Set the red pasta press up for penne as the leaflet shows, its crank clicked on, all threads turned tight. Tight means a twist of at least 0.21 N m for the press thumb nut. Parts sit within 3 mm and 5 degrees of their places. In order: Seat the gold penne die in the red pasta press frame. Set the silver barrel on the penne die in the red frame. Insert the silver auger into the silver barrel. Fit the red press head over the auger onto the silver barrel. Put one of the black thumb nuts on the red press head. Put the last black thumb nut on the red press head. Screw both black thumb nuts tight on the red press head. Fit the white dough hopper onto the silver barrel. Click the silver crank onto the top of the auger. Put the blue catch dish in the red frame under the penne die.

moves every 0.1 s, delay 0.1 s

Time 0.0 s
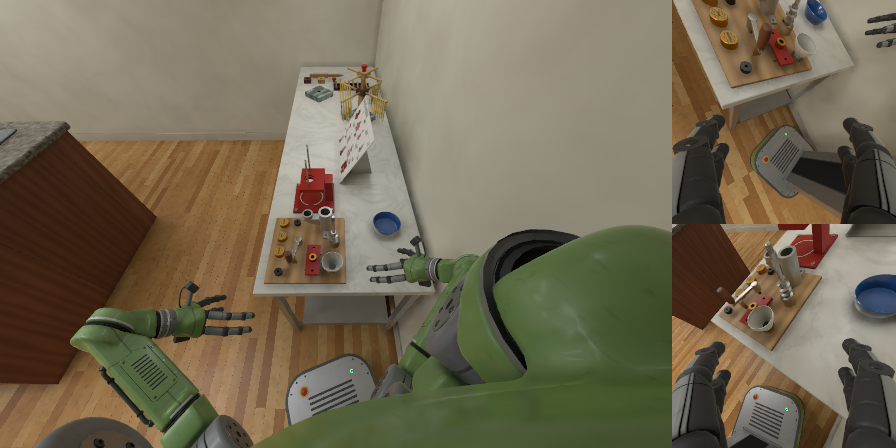C553 R539662335443570543577528557126t518426647i518574647m482574647r482426647e528630249 L426662297558574534579459455126t518574647i518426647m482426647r482574647e449630229

hold
B500501499
B501505497
L500500499 B503511494
R499499499 B505517490
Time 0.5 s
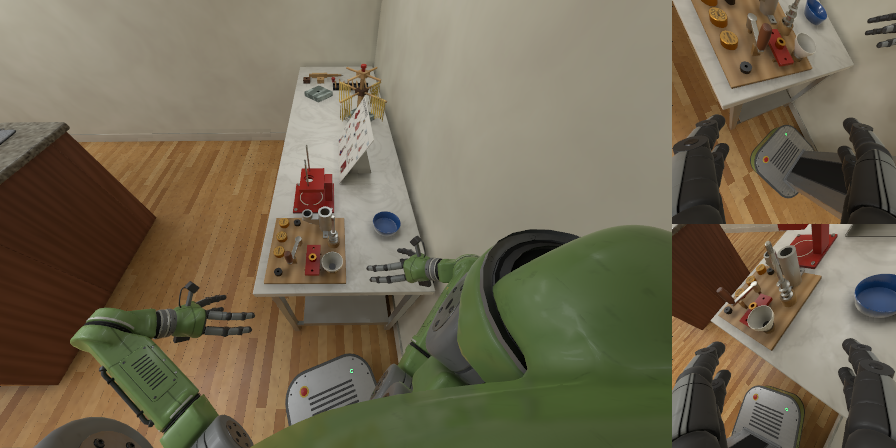C554 R539662335442570543577528557126t518426647i518574647m482574647r482426647e527630249 L426662297558574534579459455126t518574647i518426647m482426647r482574647e449630229

R497499499 B507522486
B508527483
B509533481
B510538478
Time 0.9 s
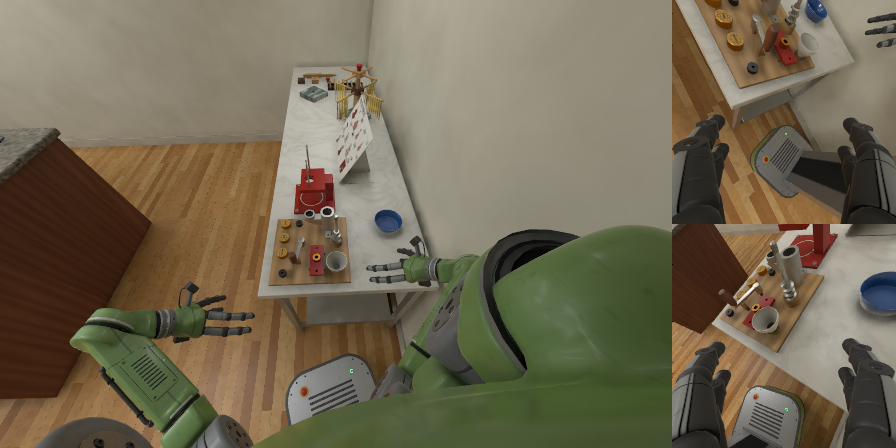C554 R539662335442570543577528557126t518426647i518574647m482574647r482426647e529630249 L426662297558574534579459455126t518574647i518426647m482426647r482574647e450630229

B512542474
B514546471
B515550469
B516554467
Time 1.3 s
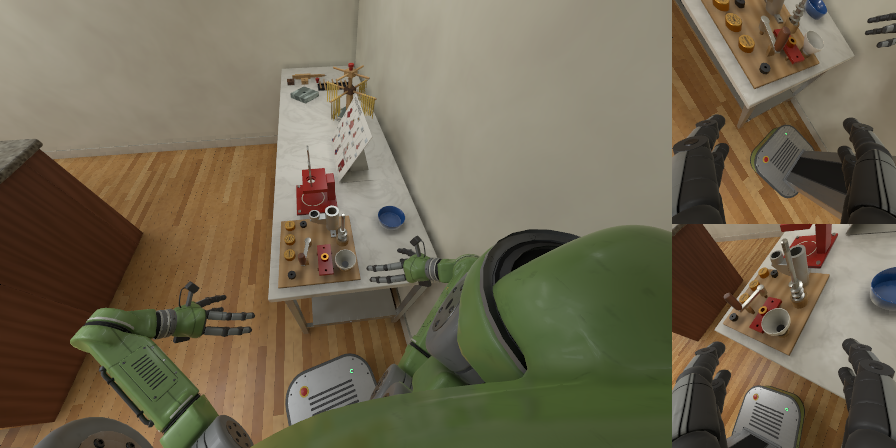C553 R539662335442570543577528557126t518426647i518574647m482574647r482426647e529630250 L426662297558574534579459455126t518574647i518426647m482426647r482574647e451630229

B518558465
L499500500 B519561462
B520564460
B520566459
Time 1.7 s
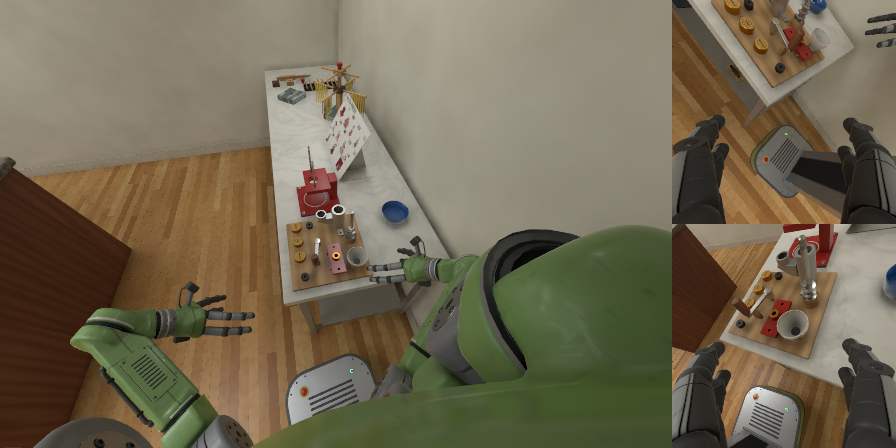C553 R539662335442570543577528557126t518426647i518574647m482574647r482426647e527630249 L426662297558574534579459455126t518574647i518426647m482426647r482574647e449630230

B521569458
B521570458
B522571457
B522571456
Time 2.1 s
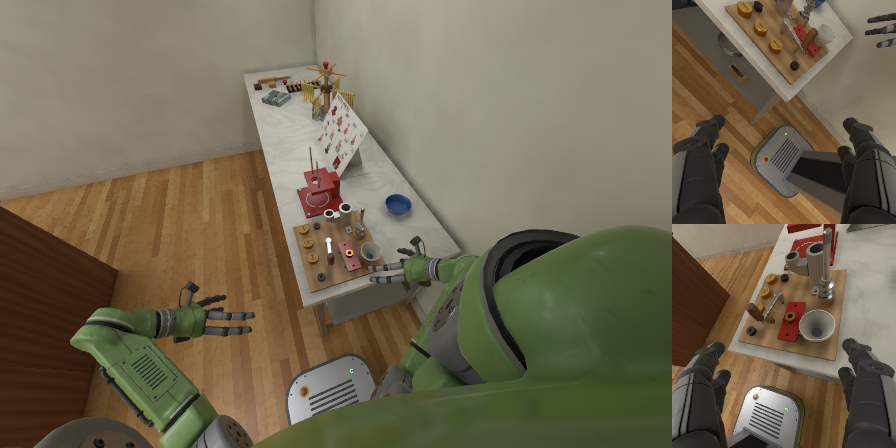C553 R539662335442570543577528557126t518426647i518574647m482574647r482426647e527630249 L426662297558574534579459455126t518574647i518426647m482426647r482574647e449630230

B523572455
B522571456
B522571456
B522570457
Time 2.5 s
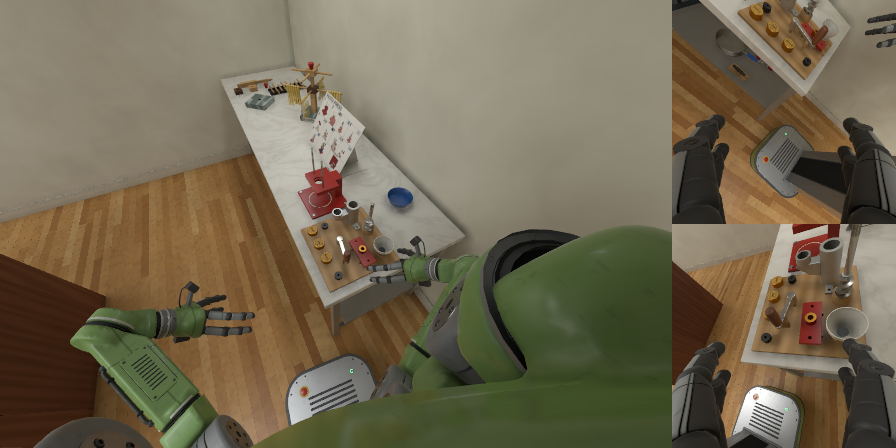C553 R539662335443570543577528557126t518426647i518574647m482574647r482426647e531630250 L426662297558574534579459455126t518574647i518426647m482426647r482574647e453630229

B521569458
B521567459
B520565460
B519562462
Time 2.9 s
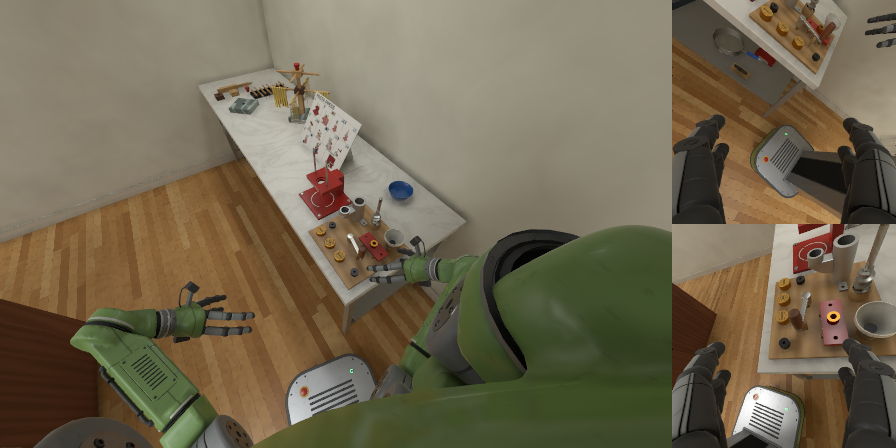C553 R539662335443570543577528557126t518426647i518574647m482574647r482426647e531630250 L426662297558574534579459455126t518574647i518426647m482426647r482574647e453630229

B517559464
B517555466
B516552468
B514548470
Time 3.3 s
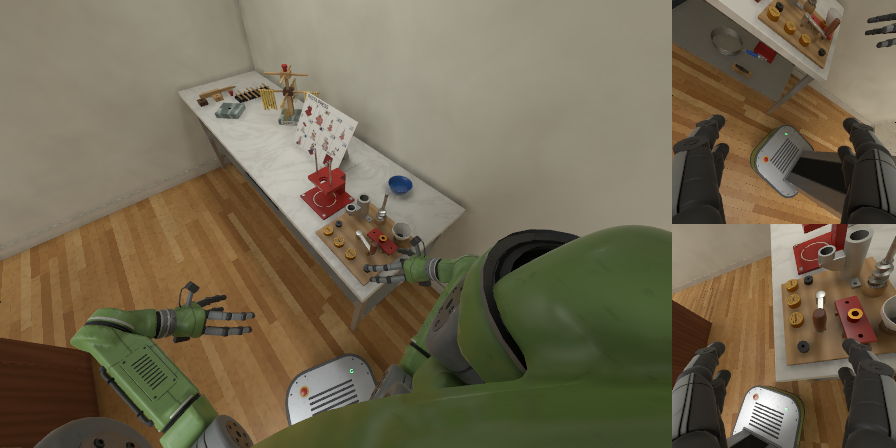C553 R540662335443570543577528557126t518426647i518574647m482574647r482426647e531630250 L426662297558574534579459455126t518574647i518426647m482426647r482574647e453630229

B512544473
B511539476
B510534480
B508529482
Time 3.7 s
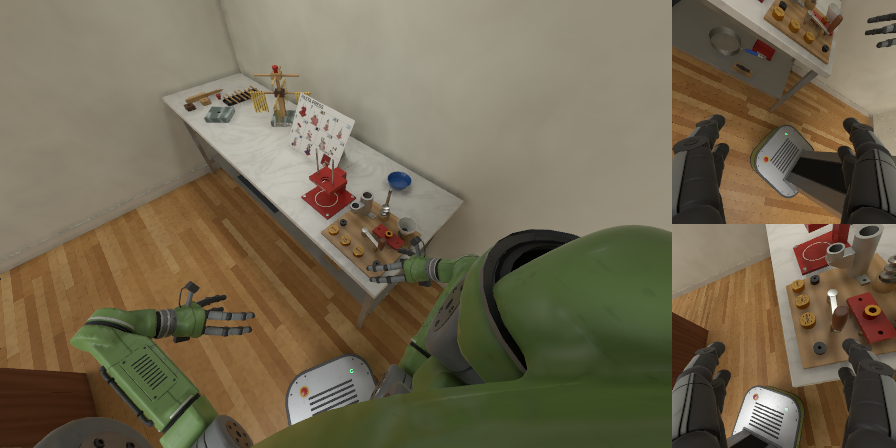C553 R540662335443570543577528557126t518426647i518574647m482574647r482426647e530630250 L426662297558574534579459455126t518574647i518426647m482426647r482574647e452630229

B507523486
B505518489
B504513492
B502507495
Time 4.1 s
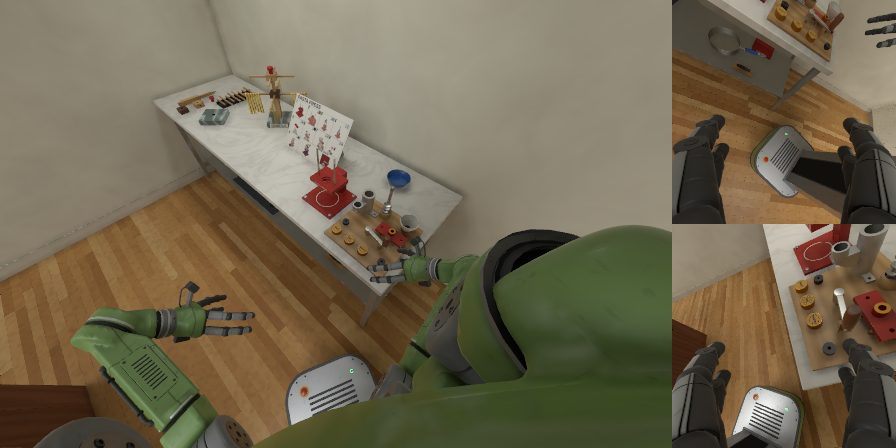C554 R540662335443570543577528557126t518426647i518574647m482574647r482426647e528630249 L426662297558574534579459455126t518574647i518426647m482426647r482574647e450630229

B502503497
B505505494
B511511486
B518517477
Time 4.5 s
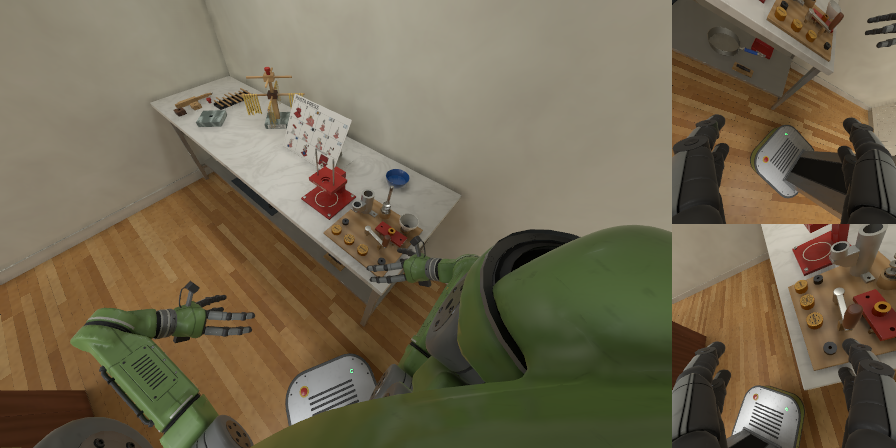C553 R539662335442570543577528557126t518426647i518574647m482574647r482426647e527630249 L425662298558574534579459455126t518574647i518426647m482426647r482574647e449630229

B524523470
B530529462
B536534455
B541537449
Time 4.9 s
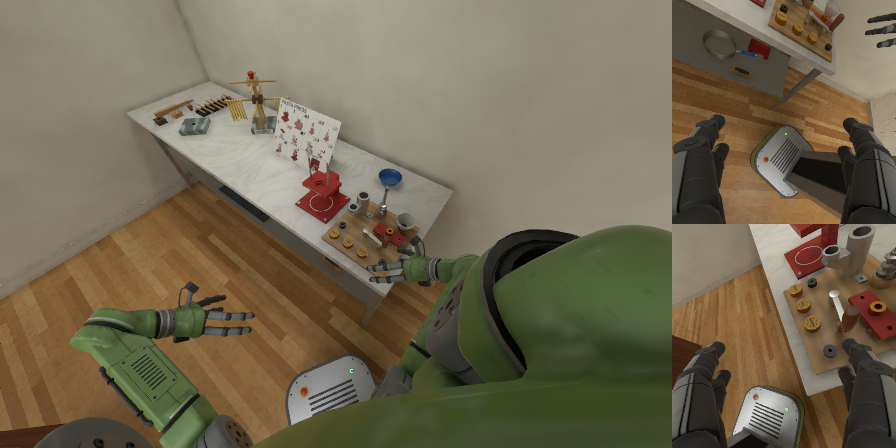C553 R539662335442570543577528557126t518426647i518574647m482574647r482426647e527630249 L426662298558574534579459455126t518574647i518426647m482426647r482574647e449630230

B545540444
B549543439
B552546436
B555548433
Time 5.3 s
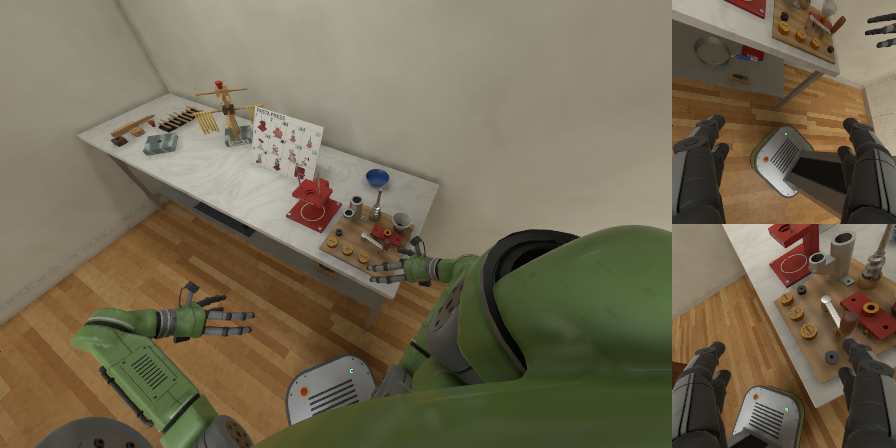C553 R539662335442570543577528557126t518426647i518574647m482574647r482426647e527630250 L426662298558574534579459455126t518574647i518426647m482426647r482574647e448630230

B556549432
B557550430
B556550431
B554548433
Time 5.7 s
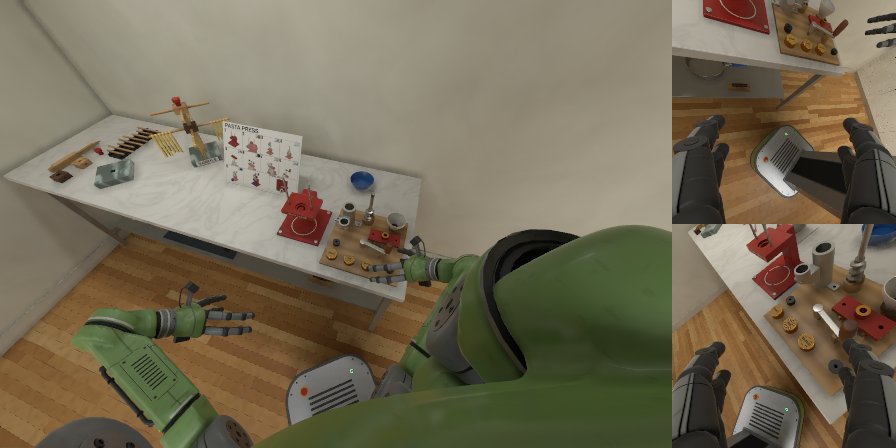C553 R540662335443570543577528557126t518426647i518574647m482574647r482426647e531630249 L426662297558574534579459455126t518574647i518426647m482426647r482574647e453630227

B553546435
B550544438
B546541443
B541537449
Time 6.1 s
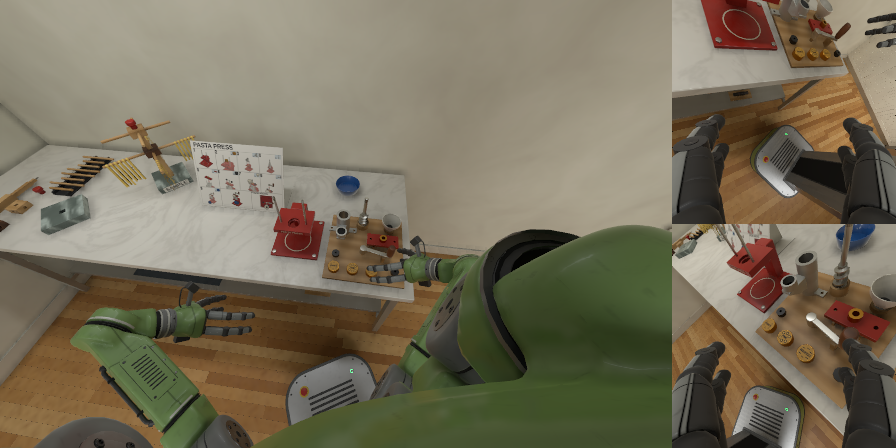C553 R540662335443570543577528557126t518426647i518574647m482574647r482426647e531630248 L426662297558574534579459455126t518574647i518426647m482426647r482574647e453630227

B537533454
B531529460
B525524468
B518518476
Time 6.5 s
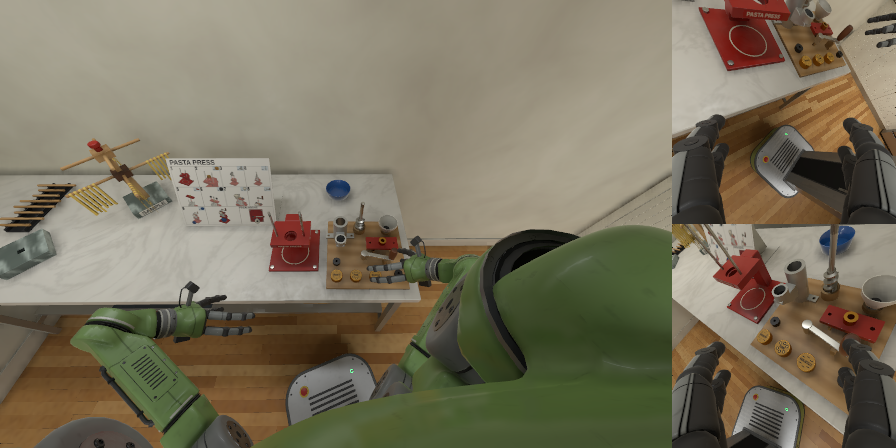C554 R540662335443570543577528557126t518426647i518574647m482574647r482426647e530630248 L427662297558574534579459455126t518574647i518426647m482426647r482574647e452630228

B512512484
B506506493
hold
hold
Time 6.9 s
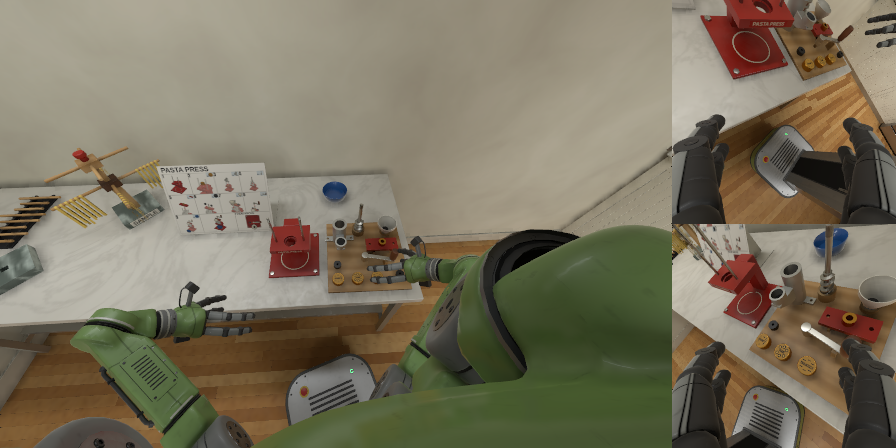C554 R540662334443570543577528557126t518426647i518574647m482574647r482426647e529630248 L427662297558574534579459455126t518574647i518426647m482426647r482574647e451630229

hold
hold
hold
hold
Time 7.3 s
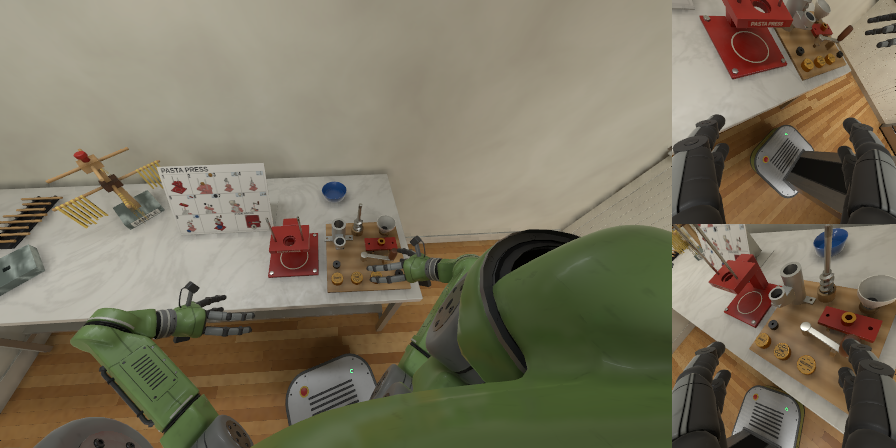C553 R539662335442570543577528557126t518426647i518574647m482574647r482426647e527630249 L426662297558574534579459455126t518574647i518426647m482426647r482574647e449630230

B505498496
B512496490
B516494487
B511496491
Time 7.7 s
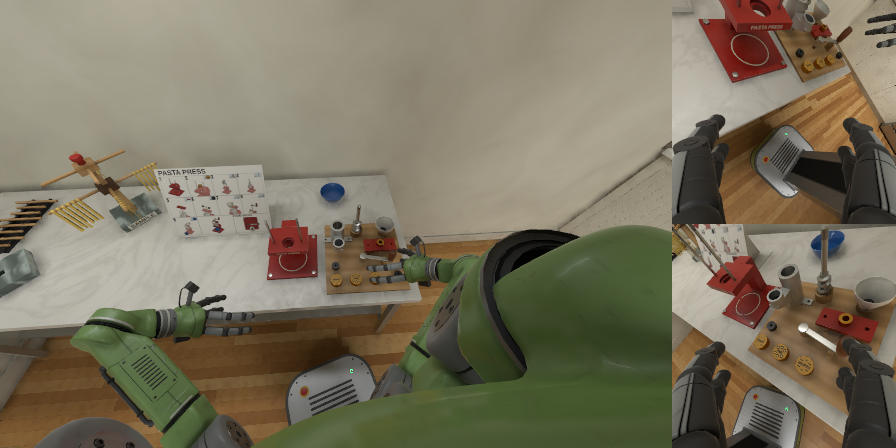C553 R539662336443570543577528557126t518426647i518574647m482574647r482426647e528630251 L426662298558574534579459455126t518574647i518426647m482426647r482574647e449630231

hold
hold
hold
hold
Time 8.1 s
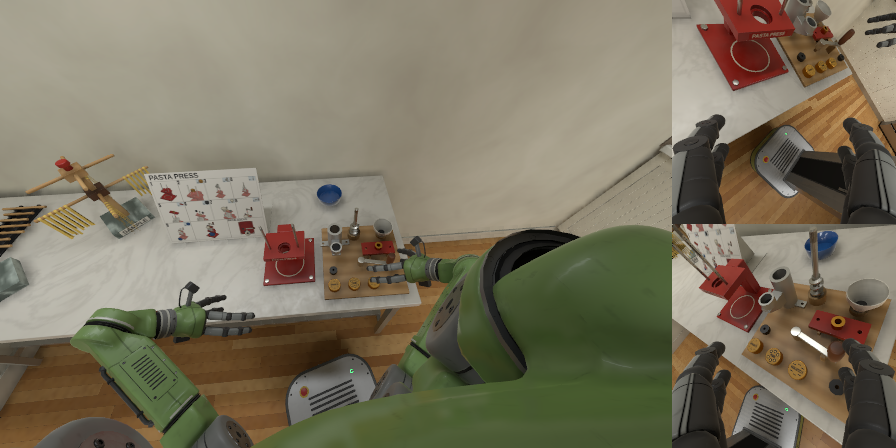C554 R539662334442570543577528557126t518426647i518574647m482574647r482426647e527630248 L426662297558574534579459455126t518574647i518426647m482426647r482574647e449630228

hold
hold
hold
hold
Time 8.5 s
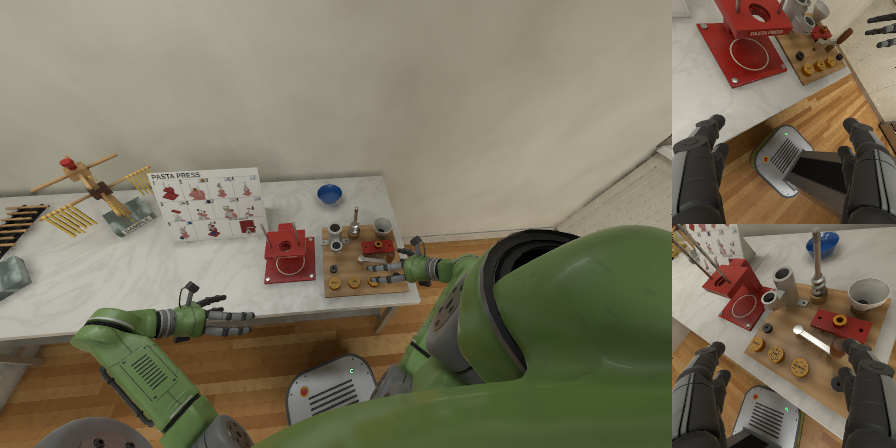C553 R539662335443570543577528557126t518426647i518574647m482574647r482426647e528630249 L426662297558574534579459455126t518574647i518426647m482426647r482574647e449630229

hold
hold
R509499509t500504500i500496500m500496500r500504500 L497495505502503506500t500495500i500505500m500505500r500495500
R519499522t500510500i500490500m500490500r500510500 L493492513504505512500t500490500i500510500m500510500r500490500
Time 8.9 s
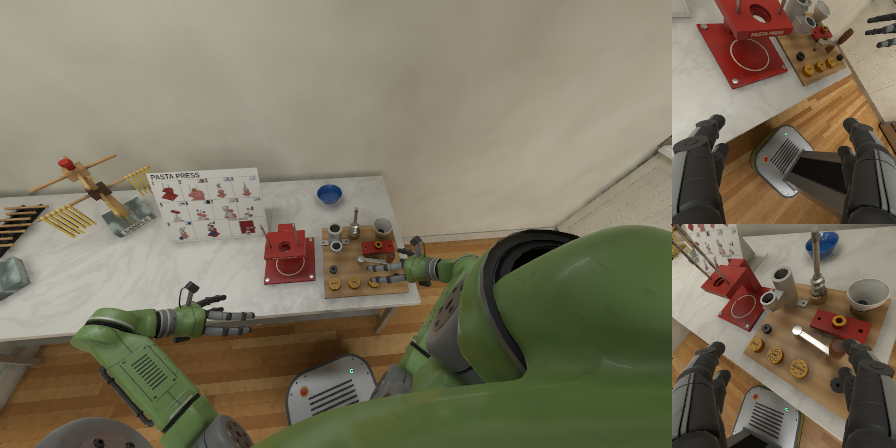C553 R540662336443570543577528557126t518427647i518573647m482573647r482427647e529630251 L426662298556575534580461454126t518573647i518427647m482427647r482573647e449630230

R528500534500499499500t500512500i500489500m500489500r500512500 L491490519505507516500t500488500i500512500m500512500r500488500
R530501538501497497500t500510500i500489500m500489500r500511500 L491490521505507517500t500490500i500511500m500511500r500489500
R520502532502493493500t500507500i500489500m500489500r500511500 L491489521506507517500t500493500i500511500m500511500r500489500
R507503519503489488500t500506500i500489500m500489500r500511500 L490489520506508517500t500494500i500511500m500511500r500489500
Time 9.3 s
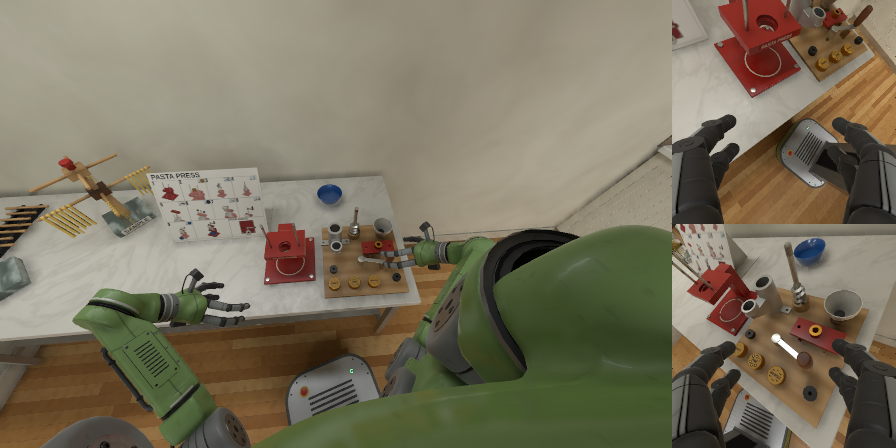C554 R550662348443571541576526560105t518439647i518561647m482561647r482440647e538632261 L422658305543583534581481445105t518561647i518440647m482440647r482560647e446631232

R494503505503487486500t500505500i500489500m500489500r500511500 L489489519505508517500t500495500i500511500m500511500r500489500
R488502496504487485500t500506500i500489500m500489500r500511500 L489489518505508517500t500494500i500511500m500511500r500489500
R484502492504486486500t500507500i500489500m500489500r500511500 L489489518505508517500t500493500i500511500m500511500r500489500
R483503492504486486500t500508500i500489500m500489500r500511500 L490489519504508517500t500492500i500511500m500511500r500489500
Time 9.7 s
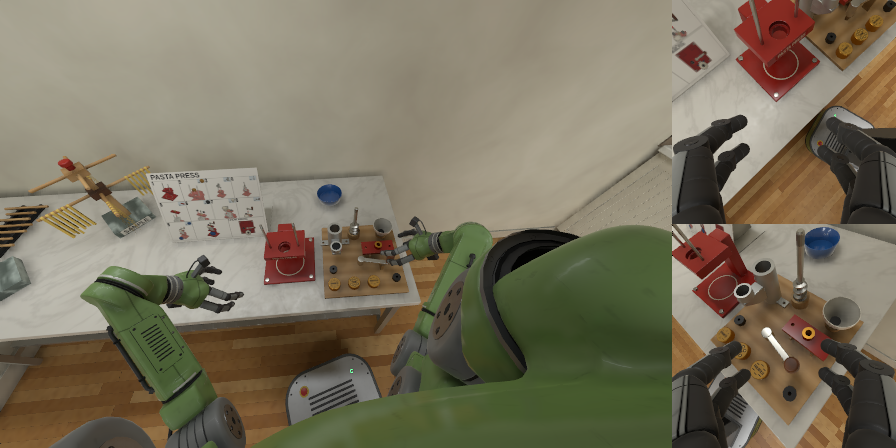C554 R548664351450579535567509574085t518446647i518548647m482548647r482453647e541633265 L417654313526589536576504435085t518554647i518453647m482453647r482547647e443631235

R483504492503486486500t500508500i500496500m500496500r500504500 L490488520504508518500t500492500i500512500m500512500r500488500
R483504492502485487500t500509500i500495500m500495500r500505500 L491489520503508518500t500491500i500512500m500512500r500488500
R483504492502485487500t500509500i500496500m500496500 L490489519503508518500t500491500i500512500m500512500r500488500
R483504492502485488500t500499500i500499500m500499500r500501500 L490490519502508517500t500492500i500512500m500512500r500488500
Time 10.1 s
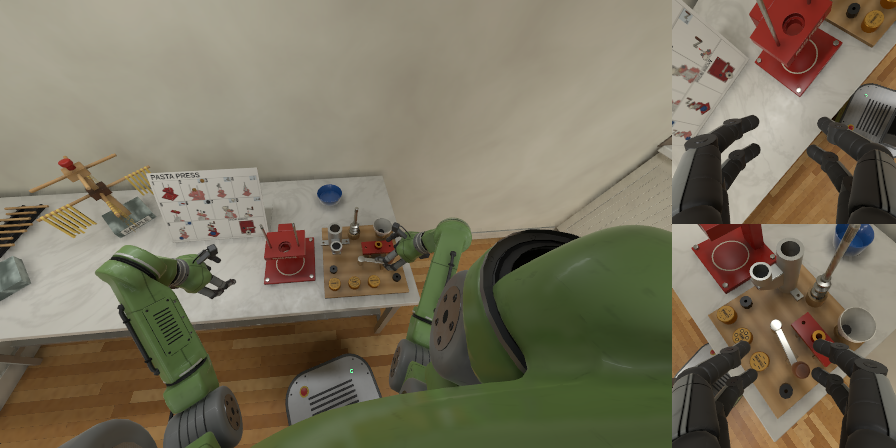C554 R540666347461588528548493588065t518458647i518539647m482539647r482461647e539634260 L412650323506592538562527427058t518542647i518468647m482468647r482532647e441630241

R483506492501484488500t500509499i500481497m500481497r500519497 L490489519502508517500t500489500i500513500m500513500r500487500
R483507492500483489500t500502500i500499500m500499500r500502500 L491489519502508517500t500488500i500507500m500507500r500493500
R483509492499483489500t500509499i500489498m500489498r500511498 L492490517502508516500t500488500i500506500m500506500r500494500
R483510492499484489500t500501500i500508501m500508501r500492501 L493492514501507514500t500487500i500504500m500504500r500496500
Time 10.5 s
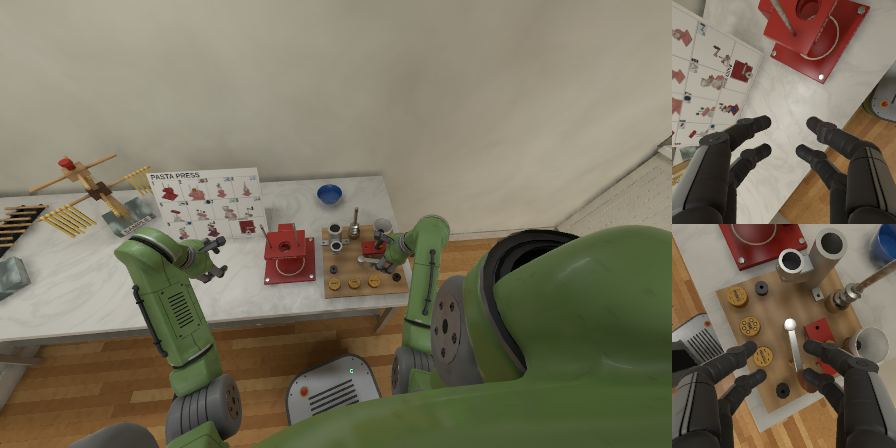C554 R533669344471593521525486596052t518463647i518531646m482531646r482469646e539634259 L407646331488591541545541421034t518529647i518478647m482478647r482522647e441629246

R483510492499483490500e503506501 L496495508t500495499i500509498m500509498r500491498
R483510492499483490500t500498500 L499498502501501503500t500483494i500527489m500527489r500473489e501497500
R484510492498483490500i500503500m500503500 Lt500497500i500500499m500500499r500500499
R483509492497483491500 Lt500488496i500511495m500511495r500489495
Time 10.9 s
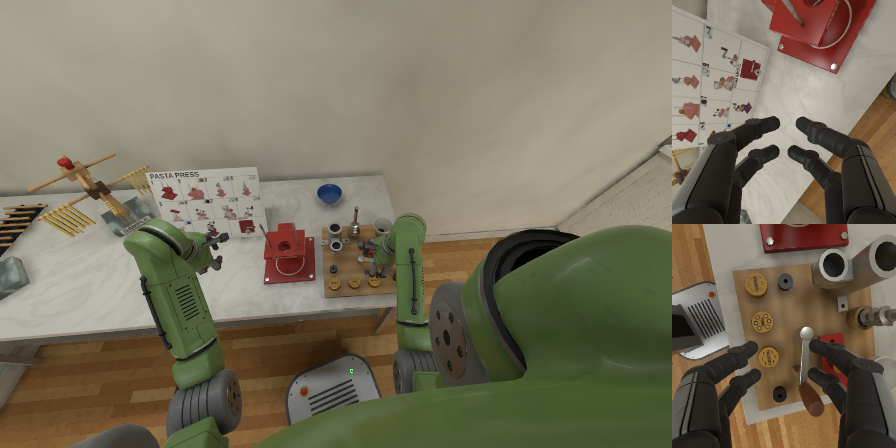C554 R528673341480597514502486599057t518464647i518536647m482536647r482464647e540635258 L406644333483589542539545420006t518516644i518493642m482493643r482507643e441629247

R483511492496482491500 L500500498500500500500t500504503i500486505m500488504r500512504
R483511493497482492500 L500499499
R483511493497482492500
R483510492496483492500 Lt500503501
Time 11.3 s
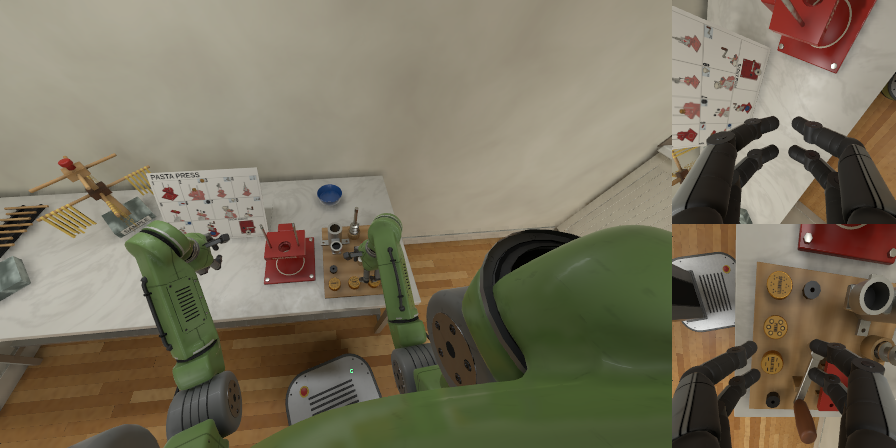C554 R520679338491599505472493596058t518463646i518537647m482537647r482463647e541636262 L406644333483589541539545420018t518517647i518484646m482483646r482517646e441628246

R485509492497485492500
R487507493498487494500
R493505495498492496500
hold
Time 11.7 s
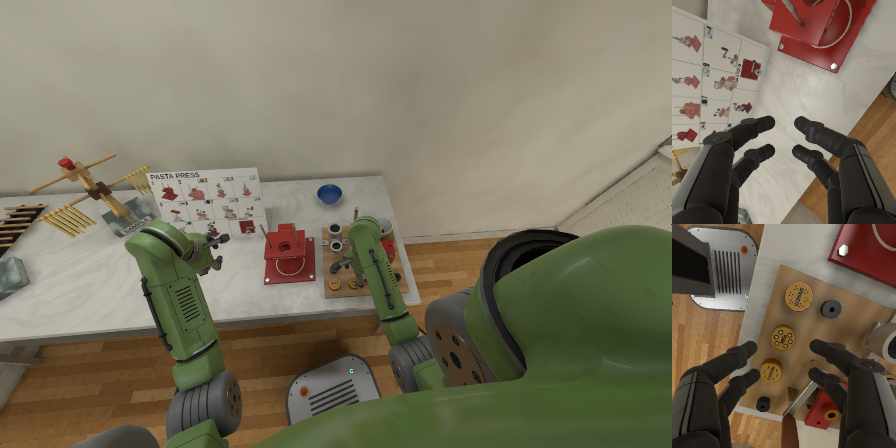C554 R515682335500600501456499590058t518463646i518537647m482537647r482463647e541636264 L406644333483589542539545420020t518519647i518482646m482482646r482518646e441628246

hold
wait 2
R500499499
L501499498
hold
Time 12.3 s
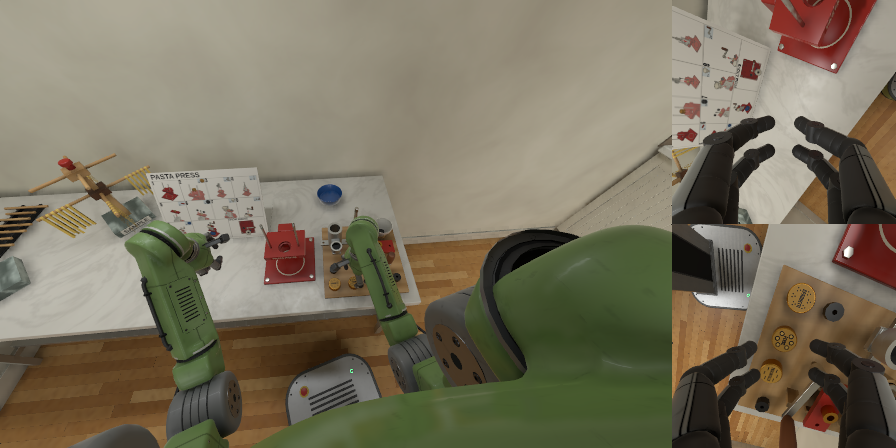C554 R515682335500600500455500589058t518463646i518537647m482537647r482463647e540636264 L406644333483589542539545420020t518519647i518482646m482482646r482518646e441628246

hold
L500499499
hold
R500501499
R501513499
R501526500
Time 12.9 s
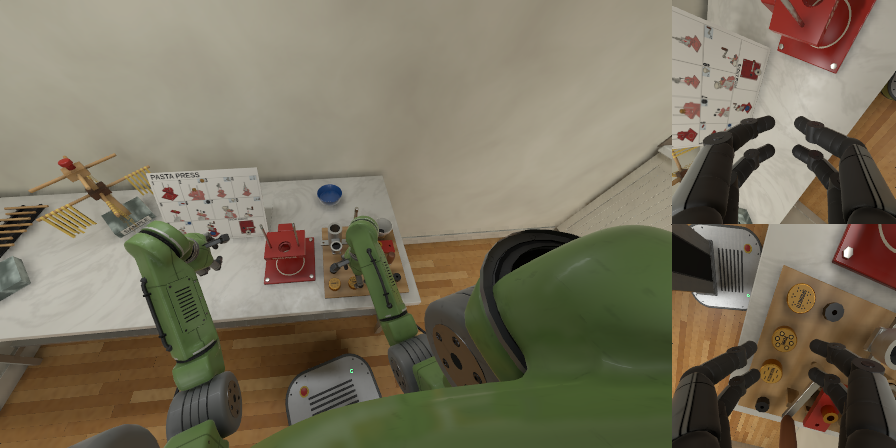C554 R515682335500600500455500589058t518463646i518537647m482537647r482463647e540636264 L406644333483589542539545420020t518519647i518482646m482482646r482518646e441628246

R501534500
R501534500
R501530499
R500522499501500501500
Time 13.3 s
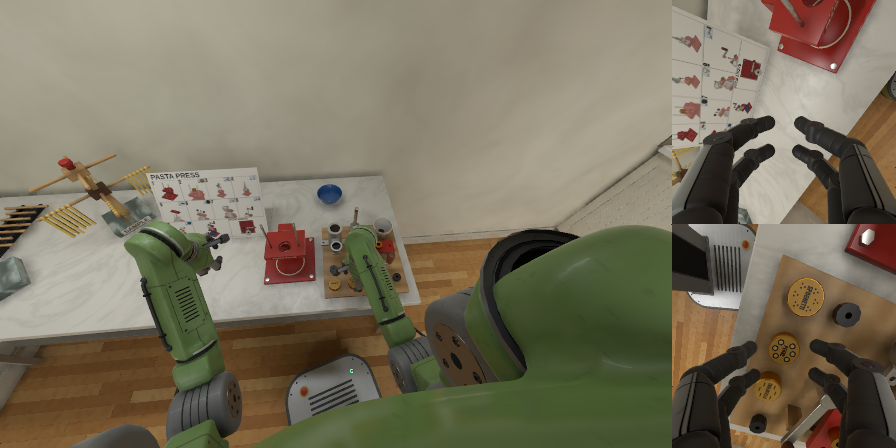C554 R515696336500600499455501589058t518463646i518537647m482537647r482463647e541640263 L406644333483589542539545420020t518519647i518482646m482482646r482518646e441628246

R500512499
hold
hold
hold
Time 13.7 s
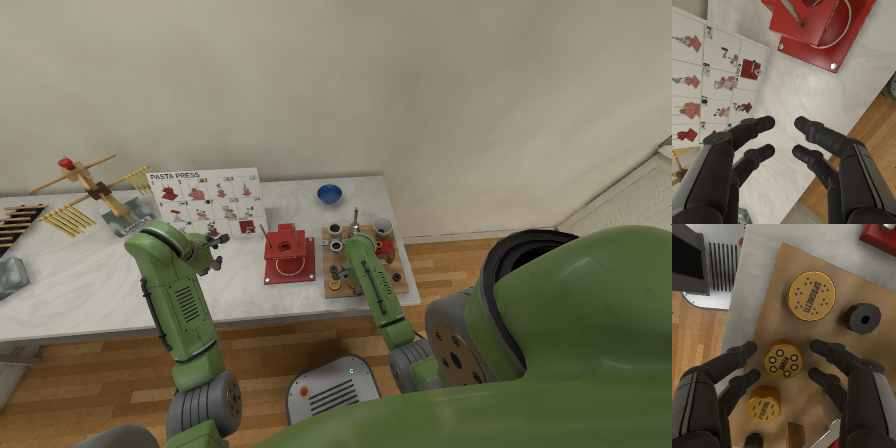C554 R515701336500600500455500589058t518463646i518537647m482537647r482463647e541640263 L406644333483589542539545420020t518519647i518482646m482482646r482518646e441628246

Rt500505500i500495500m500495500r500505500
hold
Rt500505500i500495500m500495500r500505500
Rt500505500i500495500m500495500r500506500
Rt500505500i500495500m500495500r500506500
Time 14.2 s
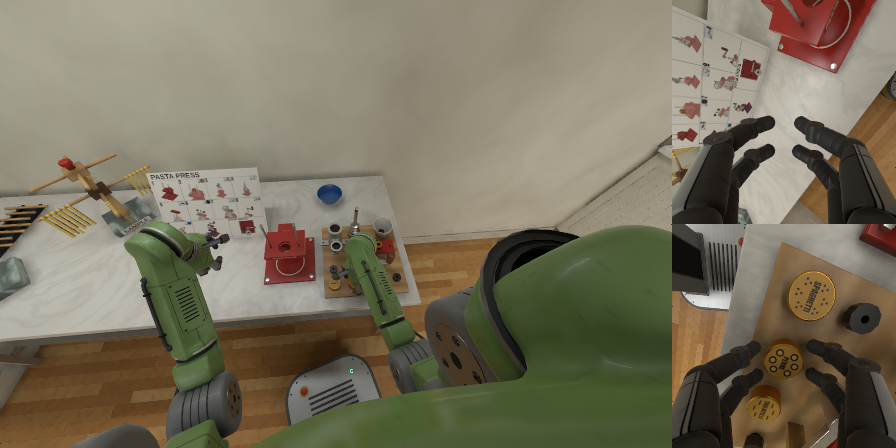C554 R515701336500600500455500589049t518467647i518533647m482533647r482467647e541640263 L406644333483589542539545420020t518519647i518482646m482482646r482518646e441628246

Rt500505500i500495500m500495500r500506500
Rt500505500i500495500m500495500r500506500
Rt500505500i500495500m500495500r500506500
Rt500505500i500495500m500495500r500506500
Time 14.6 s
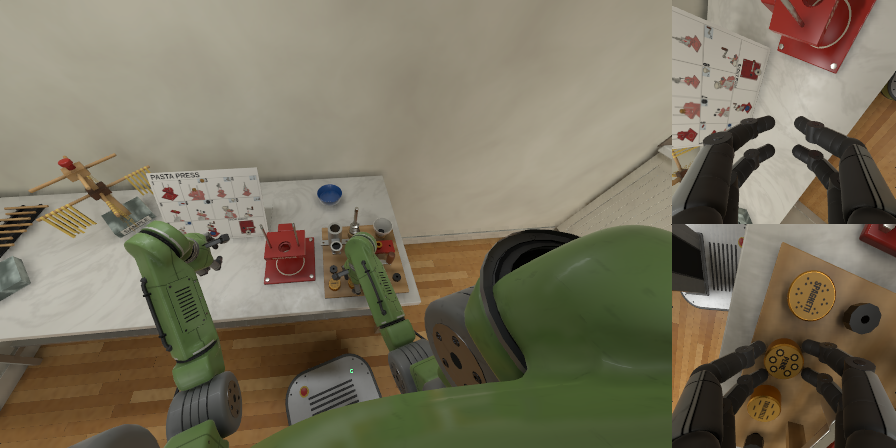C554 R515701336500600500455500589038t518473647i518527647m482527647r482474647e541640263 L406644333483589542539545420020t518519647i518482646m482482646r482518646e441628246

Rt500505500i500495500m500495500r500506500
Rt500505500i500495500m500495500r500501500
Rt500504499i500494498m500494498r500507498
Rt500512495i500481493m500481493r500519492
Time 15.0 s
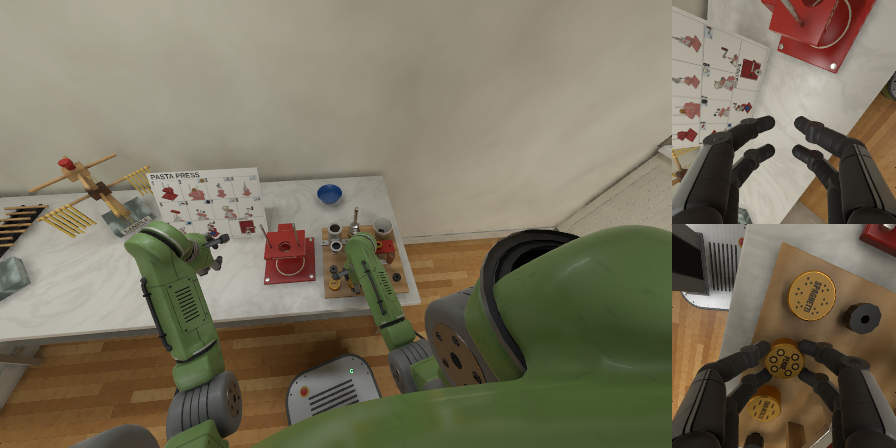C554 R515701336500600500455500589029t518478647i518523647m482523647r482477647e541640263 L406644333483589542539545420020t518519647i518482646m482482646r482518646e441628246

Rt500519492i500471487m500471487r500530486
hold
Rr500528488
R500493499t499518493i500472488e500502501
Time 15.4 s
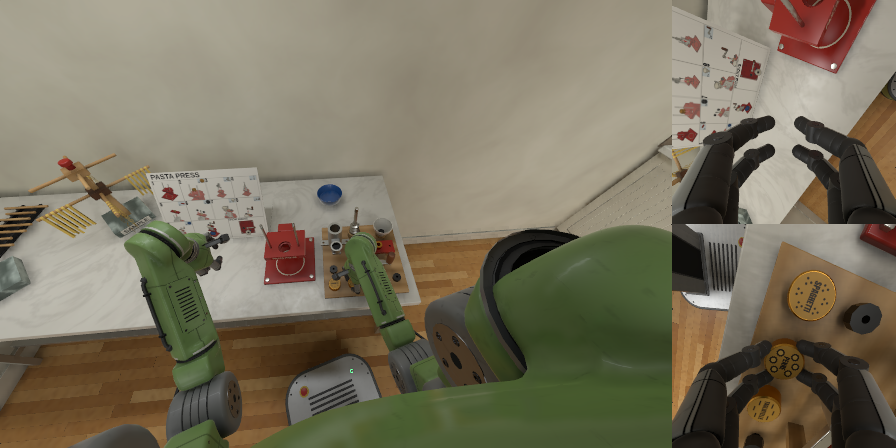C554 R515701336500600500455500589025t519480646i518521646m482521646r482480646e541640263 L406644333483589542539545420020t518519647i518482646m482482646r482518646e441628246

R500483499t499519492m500473488r500528487e500500501
R500476499i500471487m500472488r500529487e499498502
R500474499t500520491i500469486m500470487r500531486e499496503
R500480499t500521491m500470486
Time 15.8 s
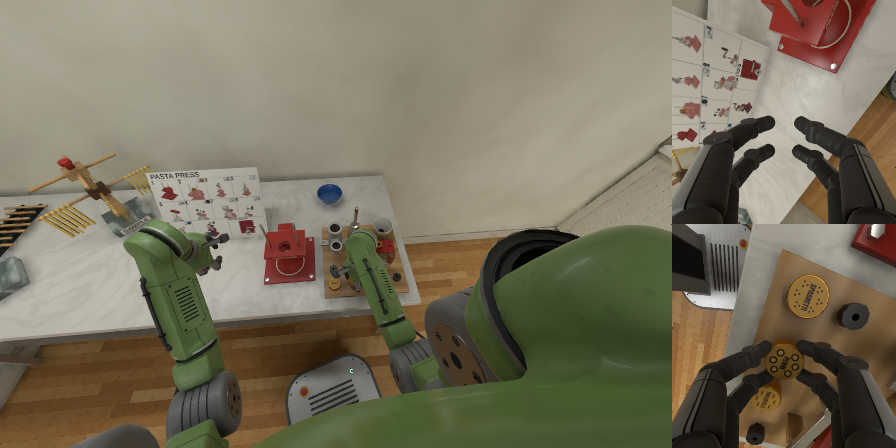C554 R515694335500600500455499589025t519480646i518521646m482521646r482480646e541640263 L406644333483589542539545420020t518519647i518482646m482482646r482518646e441628246

R500489500
hold
hold
hold
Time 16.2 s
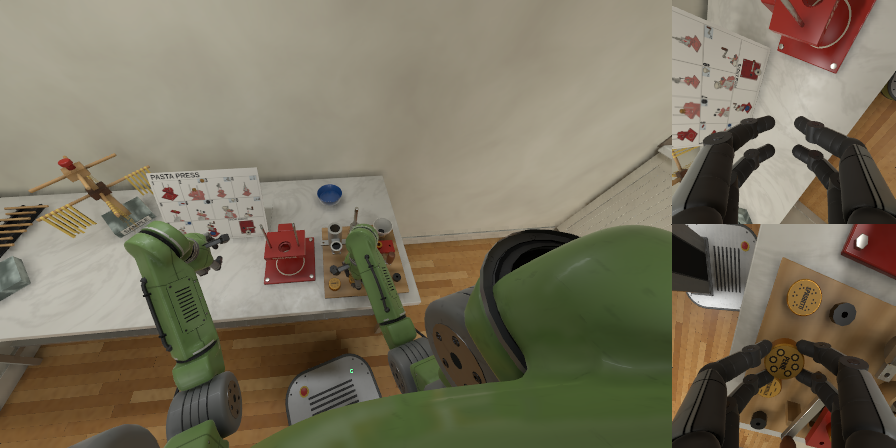C554 R515691336500600500455500589025t519480646i518521646m482520646r482481646e541639263 L406644333483589542539545420020t518519647i518482646m482482646r482518646e441628246

R492487502
R483475505
R474462509
R469457510
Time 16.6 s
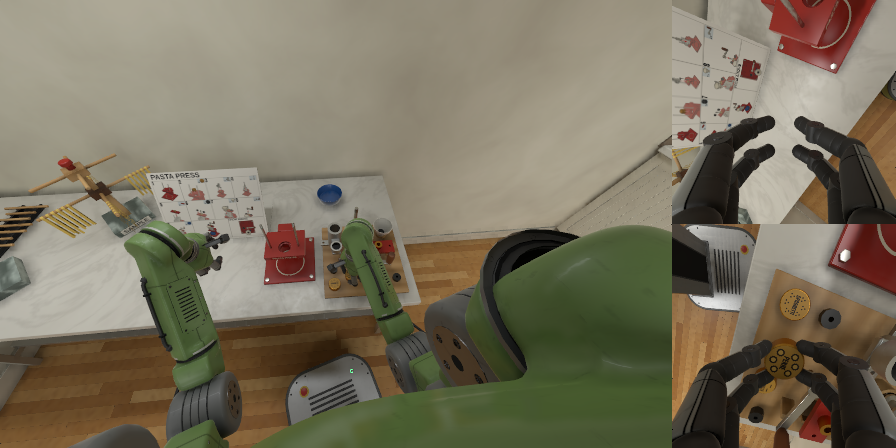C554 R511684337500600500455500589025t519480646i518521646m482520646r482481646e540638266 L406644333483589542539545420020t518519647i518482646m482482646r482518646e441628246

R466452512
R466452512500499500500
R466451512
R466452512
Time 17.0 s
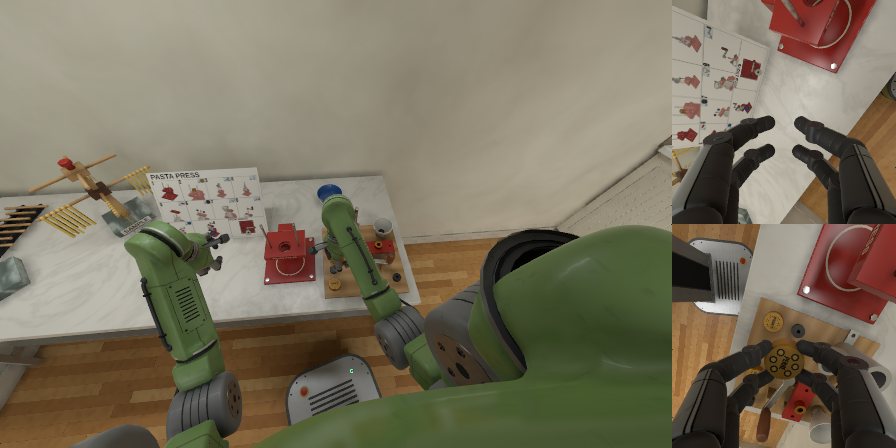C554 R495663343500600500455500589025t520480646i518521646m482520646r482481646e532626279 L406644333483589541539545420020t518519647i518482646m482482646r482518646e441628246

R466451511
R467451511
R467451511
R466452512
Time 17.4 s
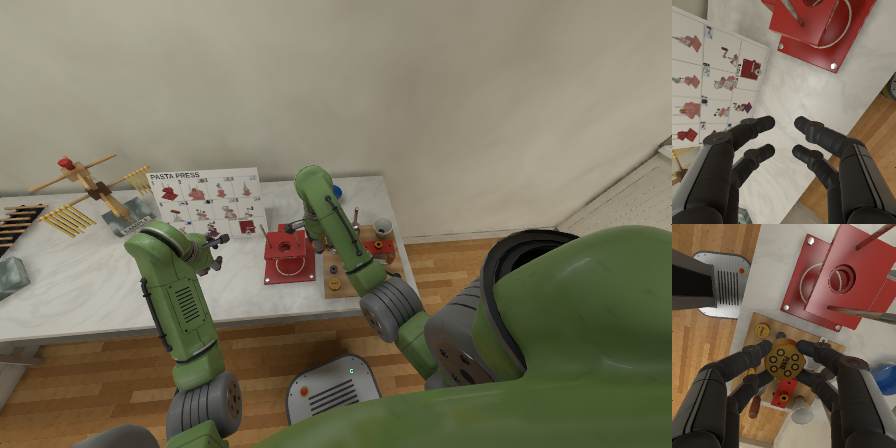C554 R483646347500600500455500589025t520480646i518521646m482520646r482481646e525614286 L406644333483589542539545420020t518519647i518482646m482482646r482518646e441628246

R464454512
R462460513t498520491i501469485m501471486r501530486e473456523 Le500501501
R456474515
R452490517500499500500
